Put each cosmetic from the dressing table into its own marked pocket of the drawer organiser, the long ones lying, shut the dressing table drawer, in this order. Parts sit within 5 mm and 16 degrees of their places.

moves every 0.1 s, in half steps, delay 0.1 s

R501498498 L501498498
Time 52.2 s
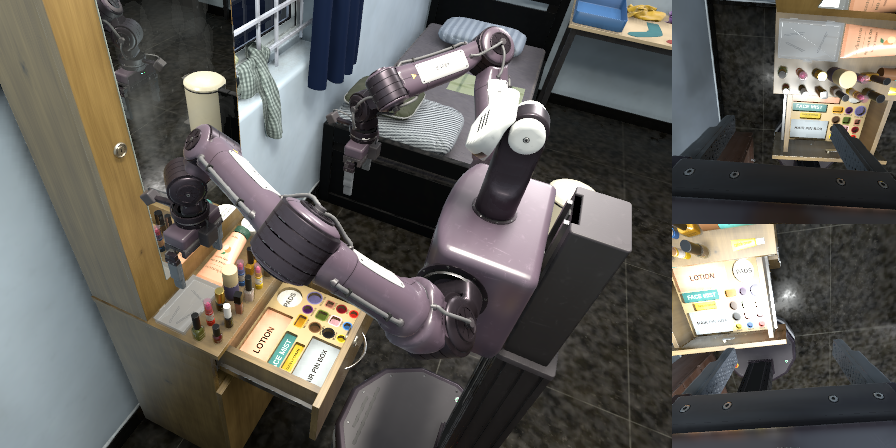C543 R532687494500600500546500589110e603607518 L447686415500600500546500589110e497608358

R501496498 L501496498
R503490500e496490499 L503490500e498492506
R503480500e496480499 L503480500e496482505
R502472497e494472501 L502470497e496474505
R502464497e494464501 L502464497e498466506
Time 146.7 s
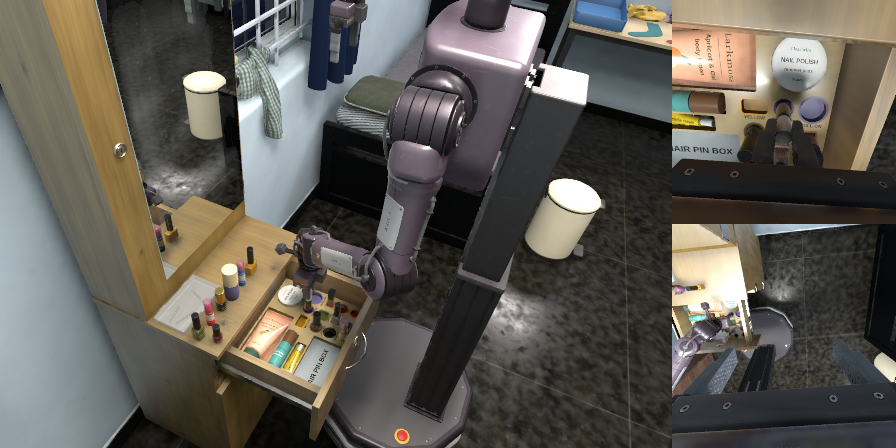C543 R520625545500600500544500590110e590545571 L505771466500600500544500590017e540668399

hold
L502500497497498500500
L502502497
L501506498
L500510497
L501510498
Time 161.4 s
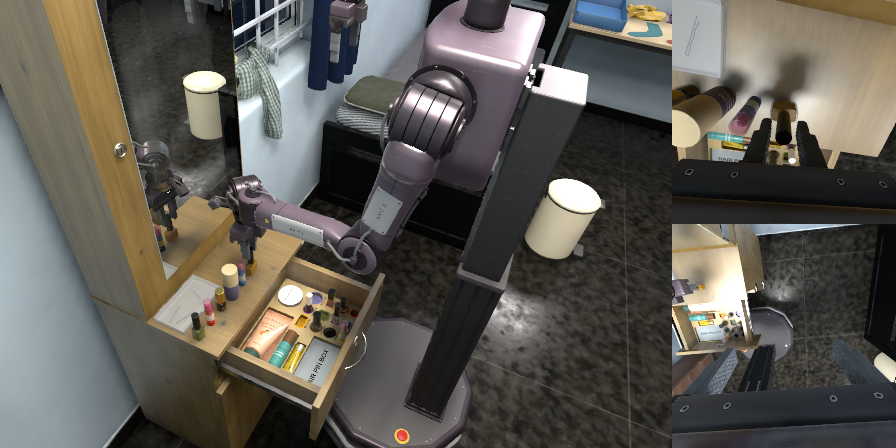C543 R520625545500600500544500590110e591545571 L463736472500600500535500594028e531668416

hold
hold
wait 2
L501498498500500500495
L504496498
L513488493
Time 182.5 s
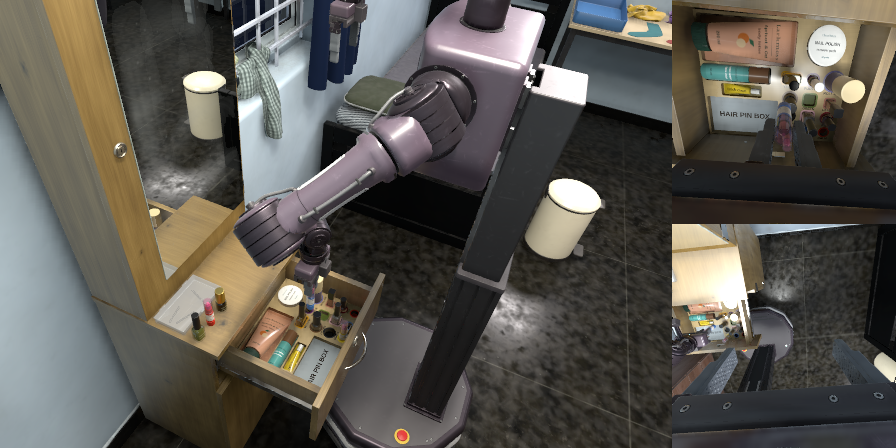C543 R520625545500600500544500590110e591545571 L508746448500600500544500590020e486634388

L593554505e529550531
L583558515e532552541
L572562522e534552547
L549558519e530542542
L523550510e522526530
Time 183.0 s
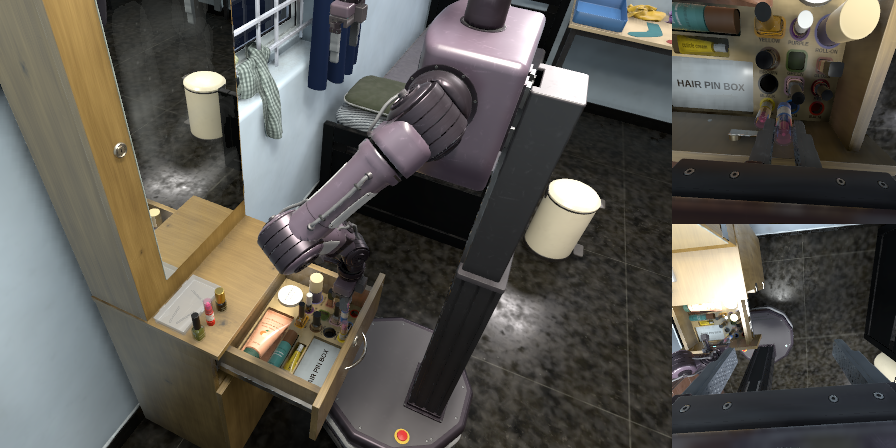C543 R520625545500600500544500590110e590545571 L530760450500600500544500590020e495648397

L506530502
L501510498
L501500498
hold
hold
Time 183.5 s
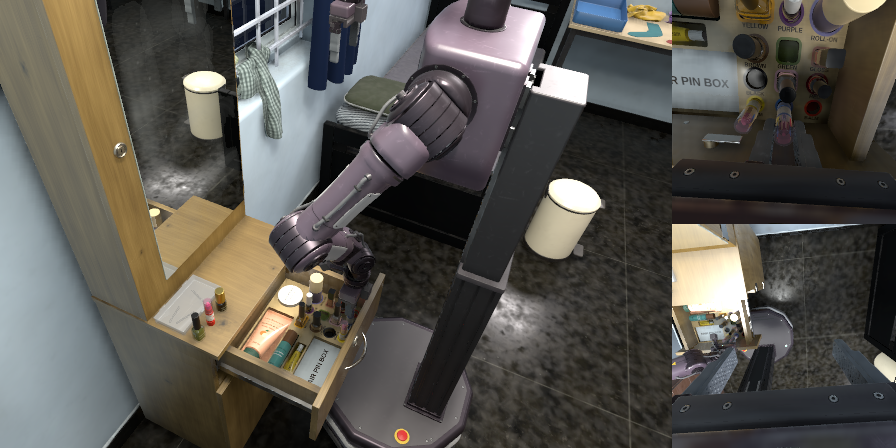C543 R520625545500600500544500590110e590545571 L535769452500600500544500590020e498652402

hold
L500500500
L500502500502498501500
L503506500
L501510498
L501510498
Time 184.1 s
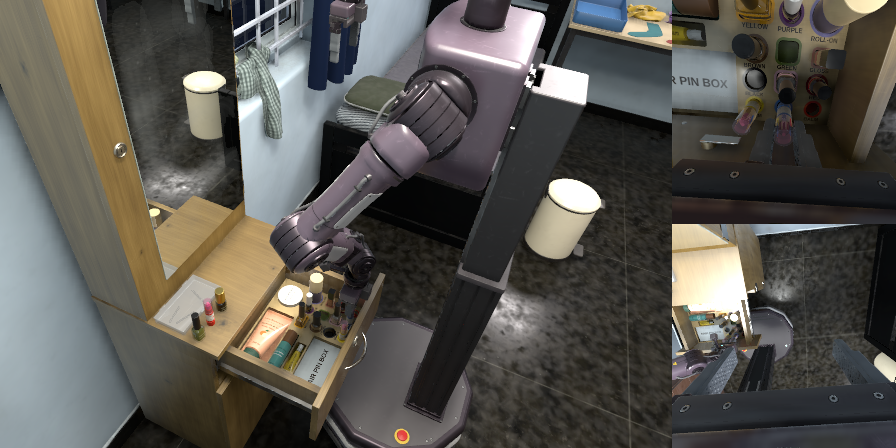C543 R520625545500600500544500590110e590545571 L535770453500600501543499590020e499652402

L501510498
L501510498
L500510500
L500508500
hold
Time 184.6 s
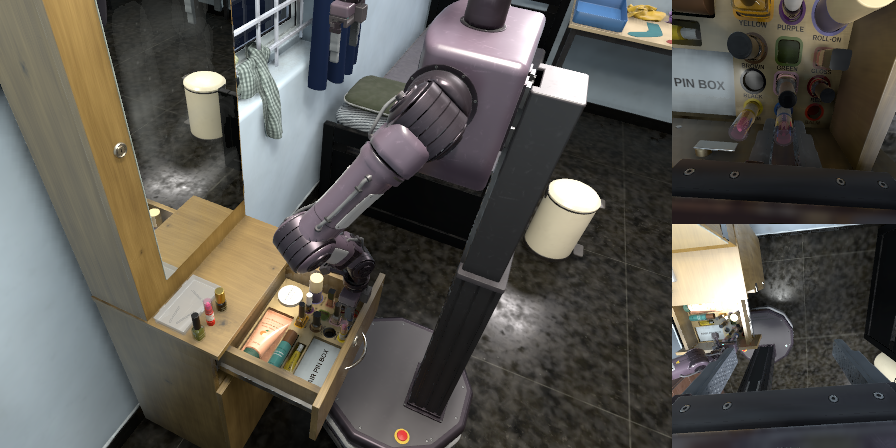C543 R520625545500600500544500590110e590545571 L535773453500600501543499590020e500653403

hold
L503500500500500500514
hold
hold
hold
hold
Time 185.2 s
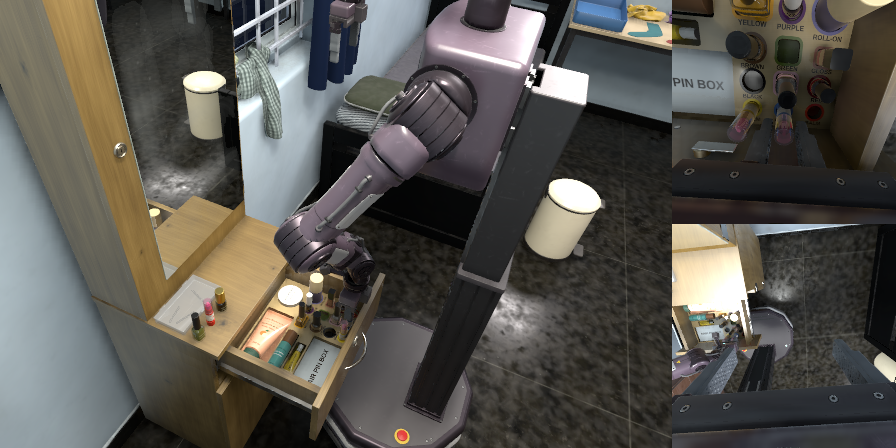C543 R520625545500600500544500590110e590545571 L535774453500600500543500590033e500653403

hold
L500498497
L497482498
L494460498
L468450495e471472479
L439450493e462462477
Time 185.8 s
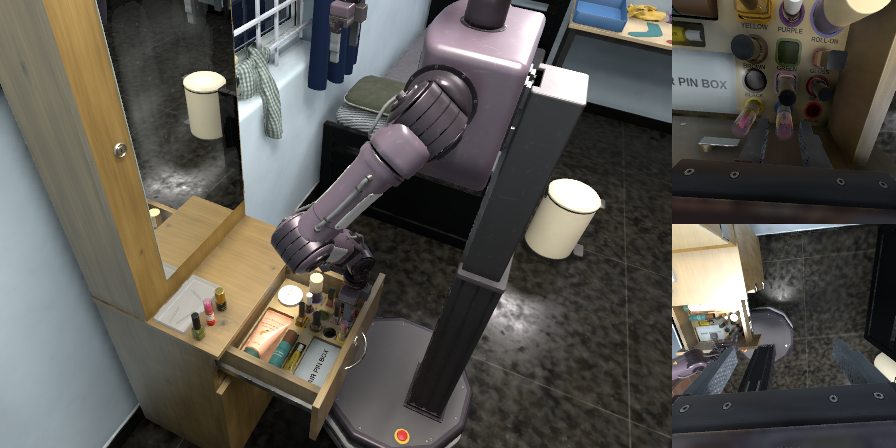C543 R520625546500600500544500590110e590545571 L534769452500600501543499590034e499652401

L418454491e463456473
L409456489e467456471
L408458488e470456474
L409458486
L409456489
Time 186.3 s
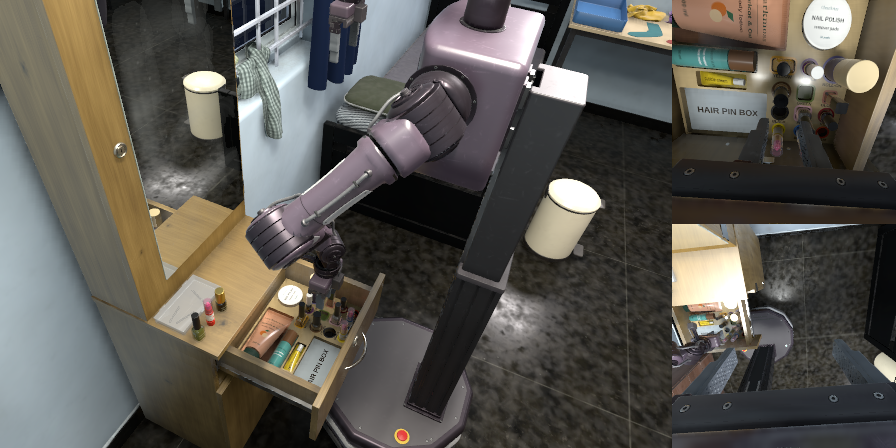C543 R520625545500600500544500590110e590545571 L512756450500600501543499590034e489640393

L410456487
L412452486
L413450484e480456487
L413450484
L410452485
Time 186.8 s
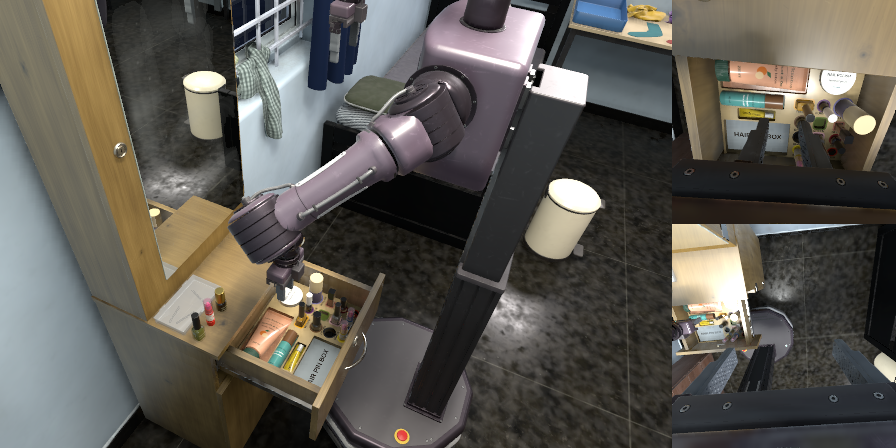C543 R520625545500600500544500590110e591545571 L487743446500600501543499590034e484628386

L408458483
L405466481
L407478482
L412490486
L429500490
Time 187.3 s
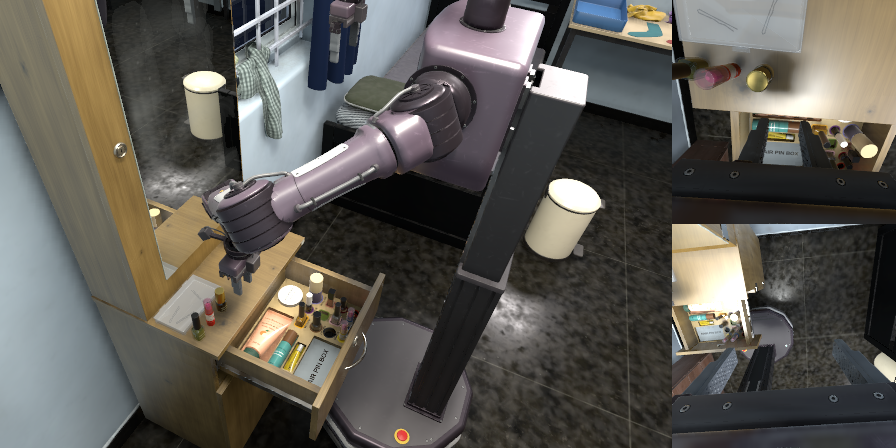C543 R520625545500600500544500590110e591545571 L463734442500600501543499590034e481620384

L452508493
L474506497499500502500
Le493498515
hold
hold
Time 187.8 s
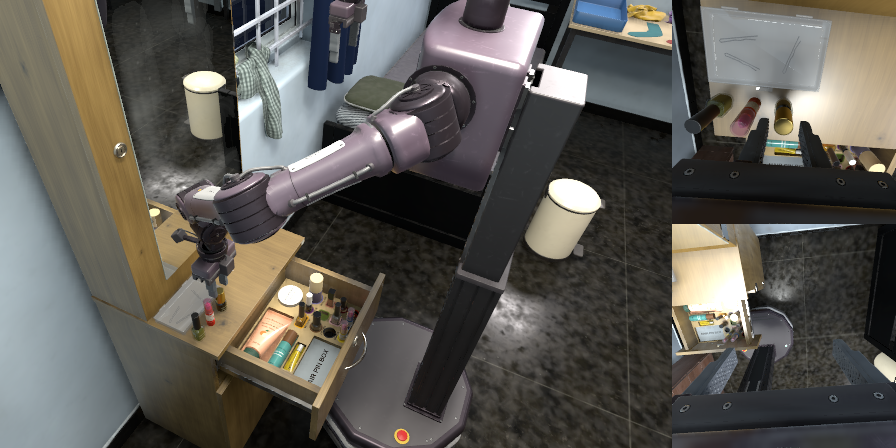C543 R520625545500600500544500590110e591545571 L448734440500600500543500590034e479620388

hold
hold
L501514498
L501526498
L501526498
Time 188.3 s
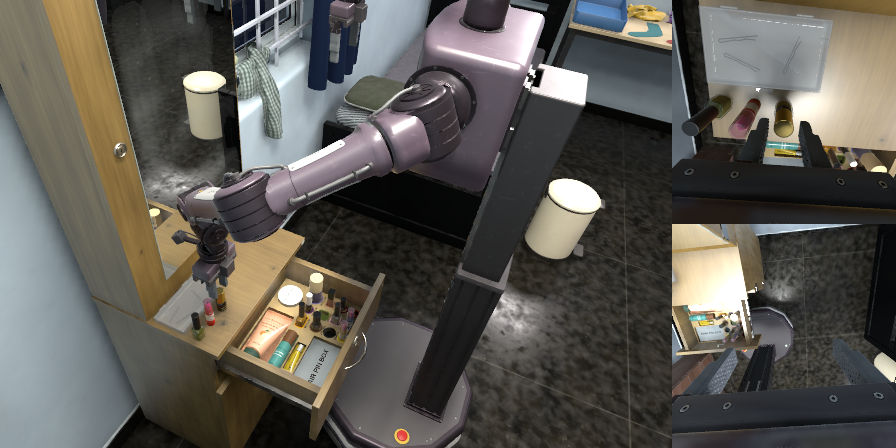C543 R520625545500600500544500590110e591545571 L448737440500600500543500590034e479620389

L502520501500502500500
L503512500
hold
hold
hold
hold
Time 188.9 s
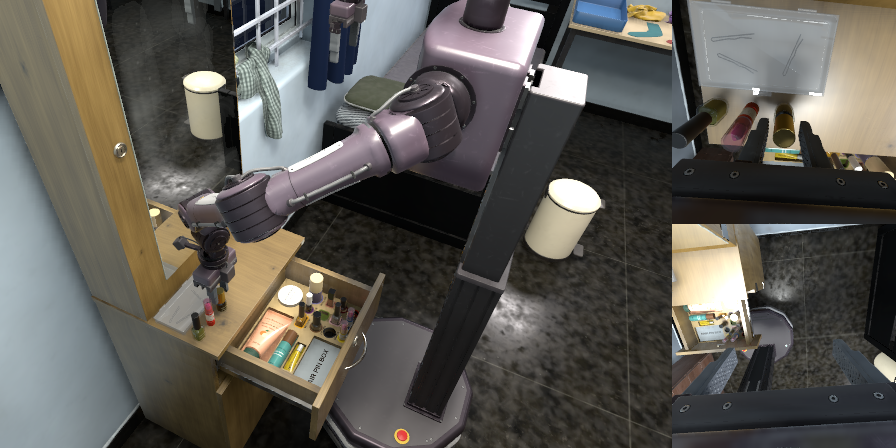C543 R520625545500600500544500590110e591545571 L448741440500600500544500590034e479623391

L501498498500500500486
hold
hold
hold
L506496499500500500495
L516486500
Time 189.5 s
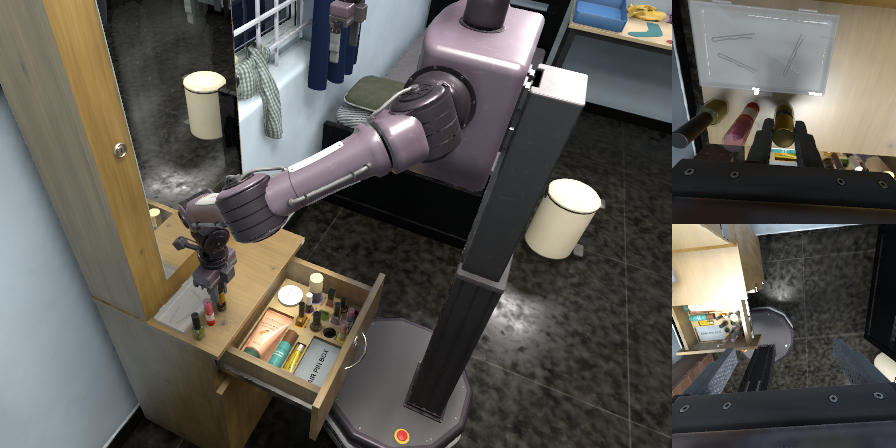C543 R520625545500600500544500590110e591545571 L448741440500600500544500590023e479623391

L531478499
L559482496
L586490494
L599500492e514500470
L603512490e514504476
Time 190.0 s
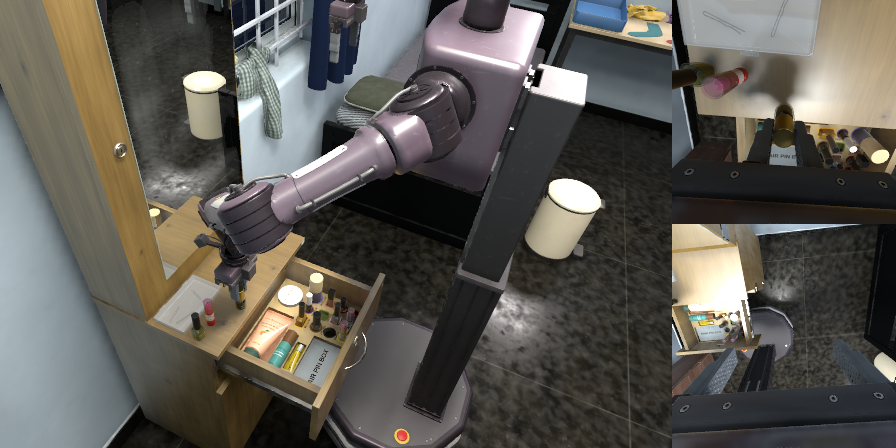C543 R520625545500600500544500590110e591545571 L460737439500600500544500590023e481622384

L602524487e515512481
L598530489
L596538492
L595546496
L592550504
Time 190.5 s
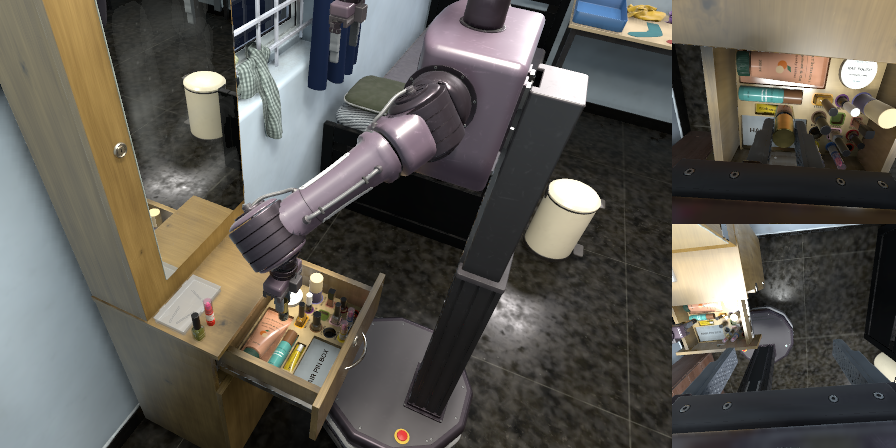C543 R520625545500600500544500590110e591545571 L491746436500600500544500590023e486626379

L585554512e513544528
L582560519e513550541
L577562525e518554548
L569562529e523556549
L559558529e525552548
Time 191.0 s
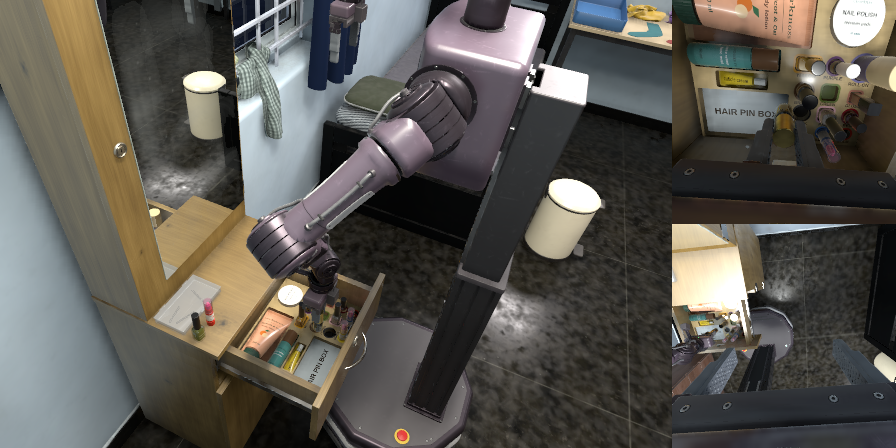C543 R520625545500600500544500590110e590545571 L511761441500600500544500590023e491639387

L541550522e524540540
L520538513e519526528
L509520505e509512515
hold
hold
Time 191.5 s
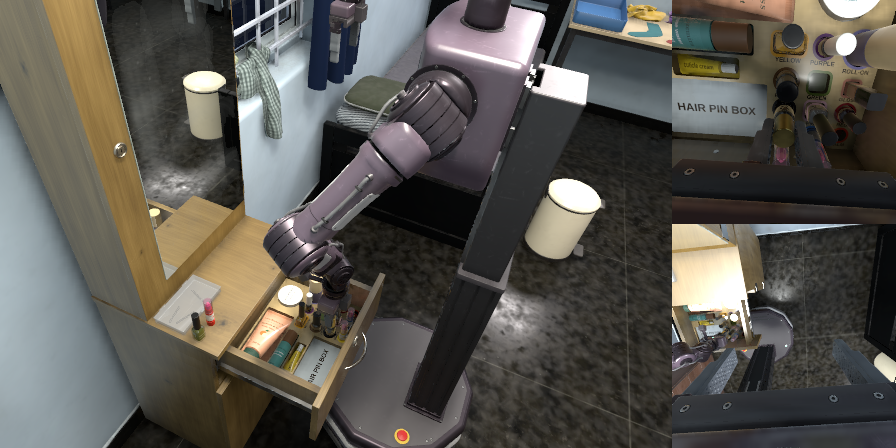C543 R520625545500600500544500590110e590545571 L521773446500600500544500590023e496649397

hold
L500500500
L499500502500498503500
L500504500
L501508498
L500510500
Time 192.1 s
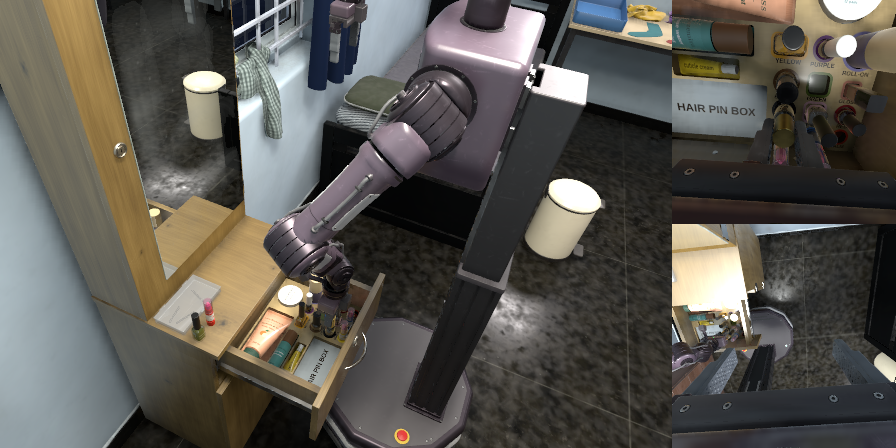C543 R520625545500600500544500590110e590545571 L521774446499600500543500590023e496649397

L500510500
L501508498
L501508498
L501510498
hold
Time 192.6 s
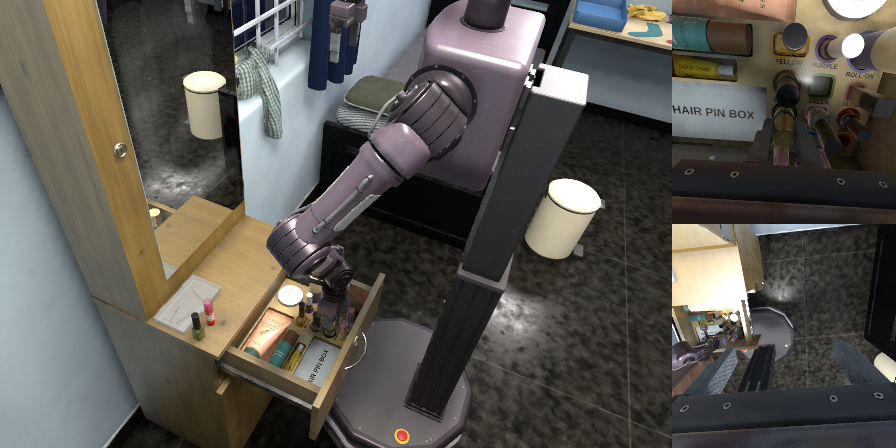C543 R520625545500600500544500590110e590545571 L520776446499600500543500590023e498650398

hold
L500498500500500500510
L500500500500500500508
hold
hold
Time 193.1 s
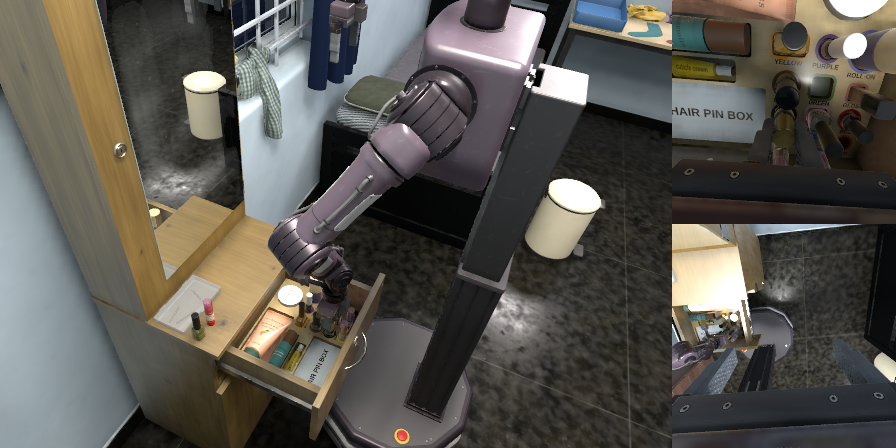C543 R520625545500600500544500590110e590545571 L520778446499600500543500590023e498651399

L501498498
L501484498
L500462497
L484442495e473468473
L459432490e466456468
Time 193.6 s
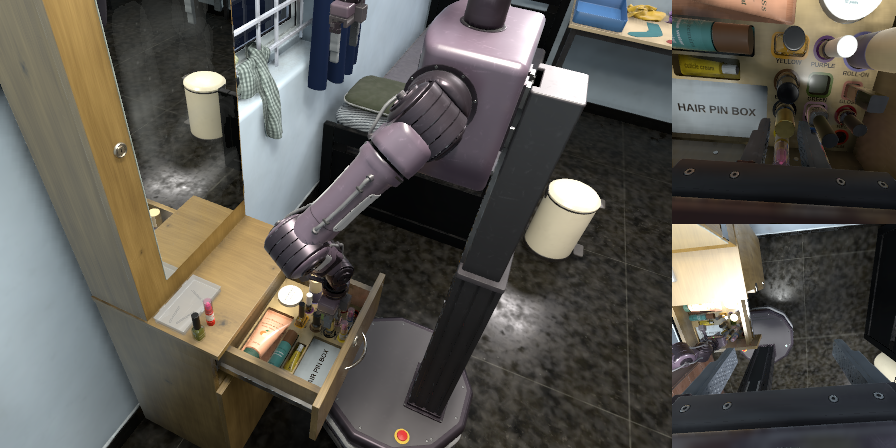C543 R520625545500600500544500590110e590545571 L520772446499600500543500590031e497649396

L437434486e467450464
L426440484e471450466
L420446482
L417448482
L417450480
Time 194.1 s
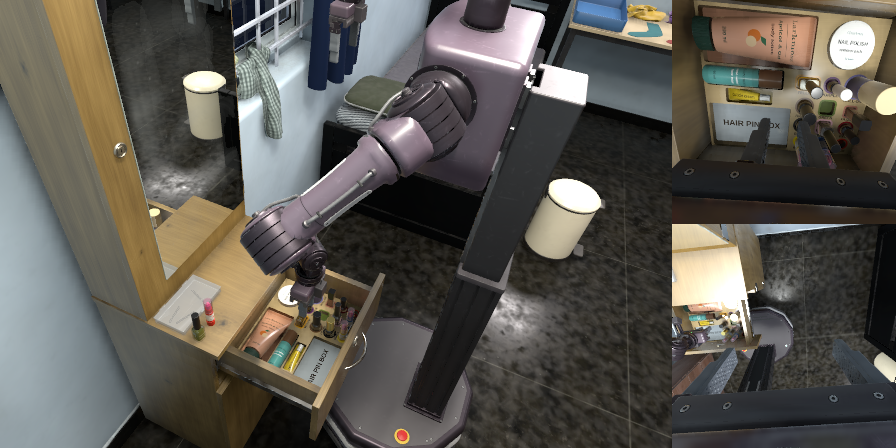C543 R520625545500600500544500590110e590545571 L501755442499600500543500590031e489636386

L415450481
L418448481
L421446481e486458486
L420446482
L420446482
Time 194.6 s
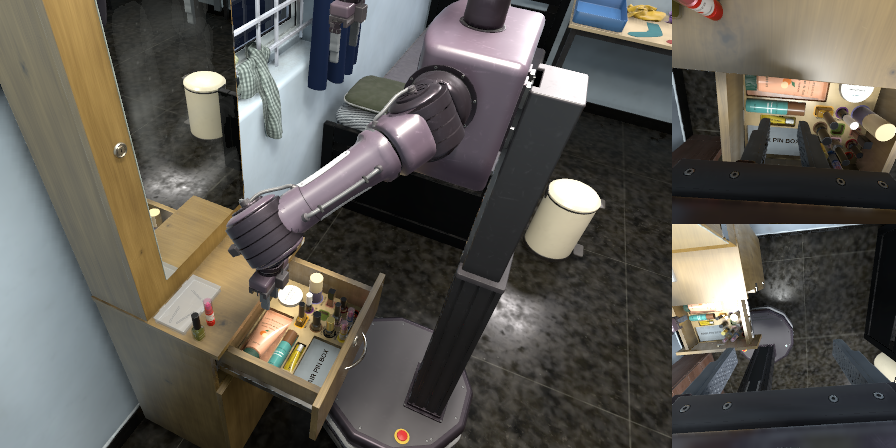C543 R520625545500600500544500590110e591545571 L477740436499600500543500590031e485624379

L417452480
L414460480
L411472480
L414486483500500500500
L432498486
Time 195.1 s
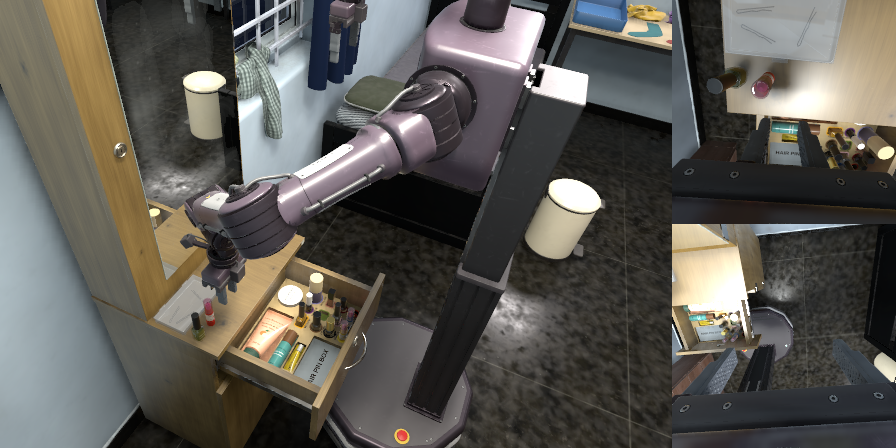C543 R520625545500600500544500590110e591545571 L455730431499600500543500590031e483616377

L449506490
L474508494e489502524
L492504497500500500500
L500498500
hold
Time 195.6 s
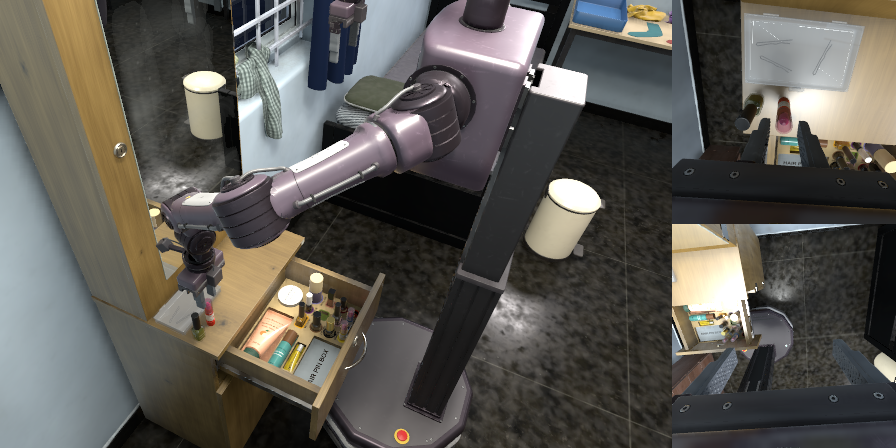C543 R520625545500600500544500590110e591545571 L443731429500600500543500590031e480617382

hold
hold
hold
L503500502
hold
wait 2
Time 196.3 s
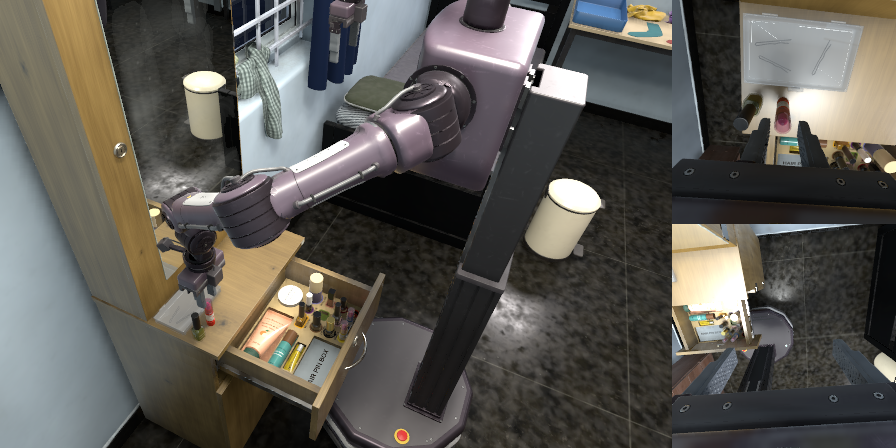C543 R520625545500600500544500590110e591545571 L443731429500600500543500590031e480617382

L501510498
L501522498
L501522498
L500518500
L500510500
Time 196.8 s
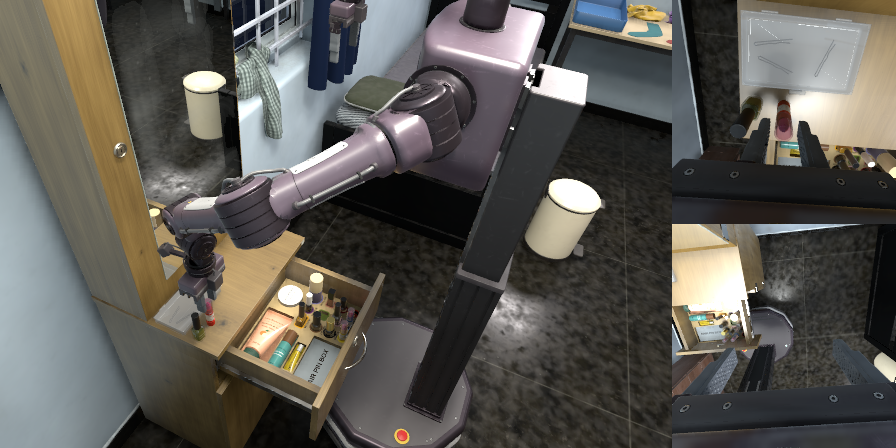C543 R520625545500600500544500590110e591545571 L443736429500600500543500590031e480619384

hold
L503498500
hold
L503498500500502500486
hold
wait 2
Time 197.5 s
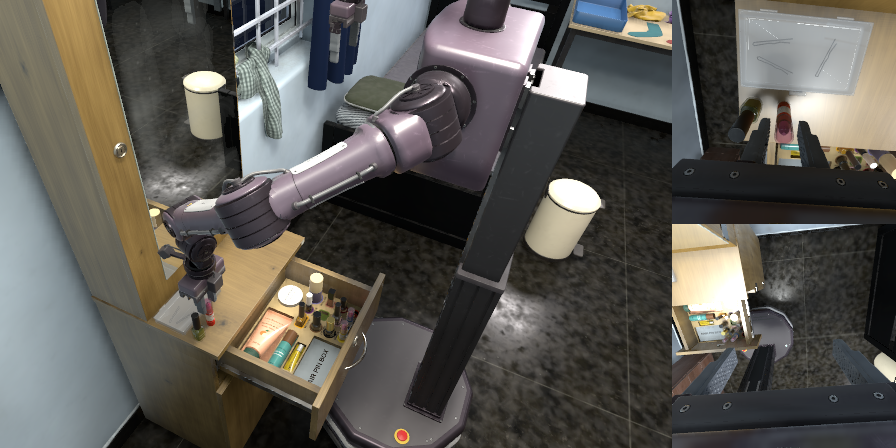C543 R520625545500600500544500590110e591545571 L443737429500600500544500590031e480620385

hold
hold
L504496501
L516488505
L533480511499500502495
